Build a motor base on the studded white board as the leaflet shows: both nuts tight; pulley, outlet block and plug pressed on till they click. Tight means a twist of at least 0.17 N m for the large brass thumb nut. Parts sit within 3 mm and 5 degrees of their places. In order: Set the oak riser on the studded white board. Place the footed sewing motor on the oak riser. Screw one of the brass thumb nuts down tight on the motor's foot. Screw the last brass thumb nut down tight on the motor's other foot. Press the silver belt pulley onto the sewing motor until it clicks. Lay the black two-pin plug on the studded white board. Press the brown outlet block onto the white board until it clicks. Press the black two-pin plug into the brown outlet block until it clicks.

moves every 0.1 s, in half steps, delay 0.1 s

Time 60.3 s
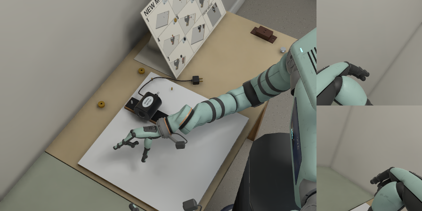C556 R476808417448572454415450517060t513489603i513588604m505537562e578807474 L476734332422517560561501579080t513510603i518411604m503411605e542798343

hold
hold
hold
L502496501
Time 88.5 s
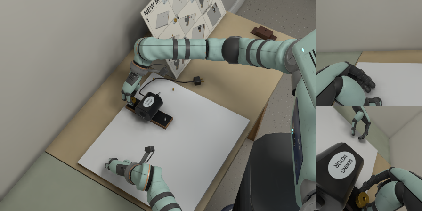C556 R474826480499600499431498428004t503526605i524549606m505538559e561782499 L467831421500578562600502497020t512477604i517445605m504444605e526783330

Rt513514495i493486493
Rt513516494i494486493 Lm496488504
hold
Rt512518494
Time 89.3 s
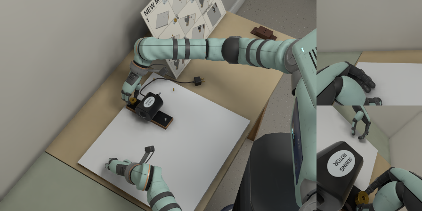C556 R474826480499600499431498427011t513521605i513552605m505538559e561782499 L467831421500578562600502497020t512477604i517445605m503444605e526783330

Rt499498500i501505500 Lm496488505
Rt492500500i507502500
Rt487504500i512497500 L501522498
Rt486507500i513493500 Lm497489505
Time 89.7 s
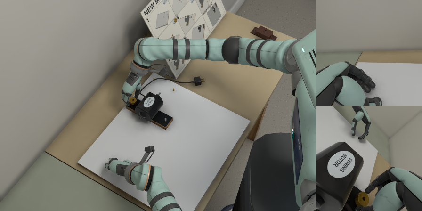C556 R474826480499600499431498427017t508518604i517558605m505538559e561782499 L467831421500578562600502497020t512477604i517445605m503444605e526783330

Rt493508500i507492500
Rt502511500i498489498
Rt510515498i492485495
Rt512516497i491484494
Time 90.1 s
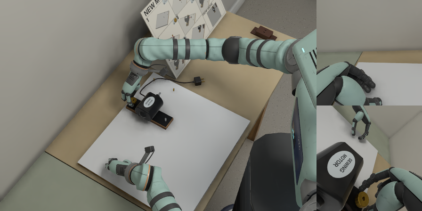C556 R474826480499600499431498428003t500528604i526549605m505538559e561782499 L467831421500578562600502497019t512477604i517445605m504444605e526783330

Rt514510498i493487495
Ri494487495 Lm496488505
Rt514510497i495487494
Rt513511496
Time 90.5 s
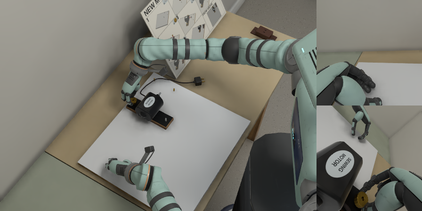C556 R474826480499600499431498428003t503528604i522549606m505538559e561782499 L467831421500578562600502497019t512477604i517445605m504445605e526783330

Rt513512495i495486493 Lm496487505
Rt513513495
Rt512514495i496486494 Lm496486505
hold
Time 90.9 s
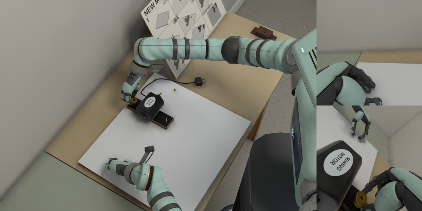C556 R474826480499600499431498427005t507526603i517549605m505538559e561782499 L467831422500578562600502497019t512477604i517445605m503445605e526783330

Rt511516495i499487495
Rt506496501i497506501
Rt506492500i498510501 Lm496485505
Rt504493500
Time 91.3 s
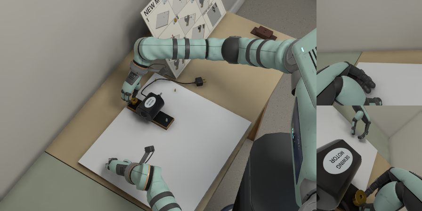C556 R474826481499600499431498428006t509525604i514549605m505538559e561782499 L467831422500578562600502497019t512477604i517445605m503446605e526783330

Rt498497500i504505500
Rt490502500i510499500 Lm496485505
Rt486506500i513495500 Lm496485505
Rt490508500i510493500
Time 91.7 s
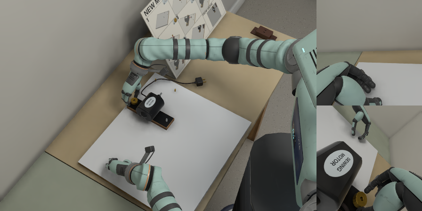C556 R474826480499600499431498427016t505519604i520557605m505538559e561782499 L467831421500578562600502497019t512477604i517445605m503445605e526783330

R498500499t499510500i503491499 Lm496484505
Rt508514499i495486497
Rt512516497i491484494
Rt513509499i493488495
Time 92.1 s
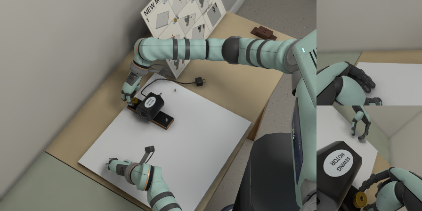C556 R474826480499600499431498428000t503531604i525547605m505538559e561782499 L467831421500578562600502497019t512477604i517445605m503445605e526783330

Rt512506499
Rt512507498i495489495
Rt512508497i494488494 Lm497483505
Rt512509496
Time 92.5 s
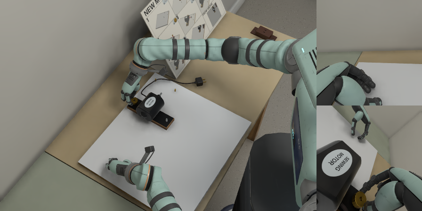C556 R474826480499600499431498428000t504530604i522548605m505538559e560782499 L467831421500578562600502497019t512477604i517445605m503445605e526783330

Rt512511495
Rt512512495i496488494
hold
Rt512512496i499488495
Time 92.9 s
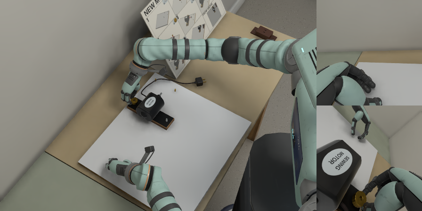C556 R474826480499600499431498428000t506530602i515547604m505538559e560782499 L467831421500578562600502497019t512477604i517445605m504445605e526783330

Rt507491502i499508502 Lm496482506
Rt507488502i498511502 Lm496481506
Rt507488502i499511502
Rt502494501i502507501
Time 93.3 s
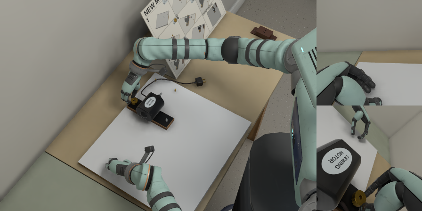C556 R474826480499600499431498427012t509521604i513554605m505538559e561782499 L467831421500578562600502497019t512477604i517445605m504445605e527783330

Rt494500500i508501500
Rt488505500i513496500
Rt487507500i512494500
Rt494509500i505492499
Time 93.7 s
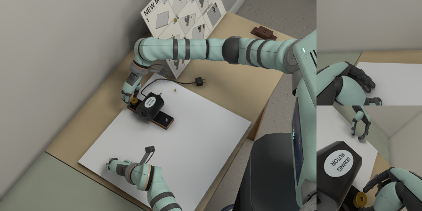C556 R474826480499600499431498428014t502520604i523555606m505538559e561782499 L467831421500578562600502497019t512477604i517445605m504444605e526783330

Rt505513499i497488497
Rt512516498i492484495
Rt515510498i493487495 Lm495482505
Lm495481505
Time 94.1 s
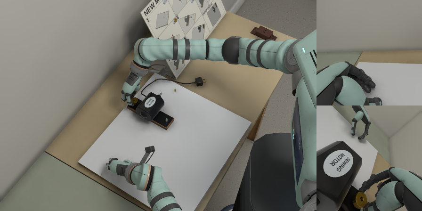C556 R474826480499600499431498428000t503531604i524547605m505538559e560782499 L467831421500578562600502497019t512477604i517445605m504445605e526783330

Ri493489495
Rt511506498i493489494
Rt511507497
Rt512509496i496489494
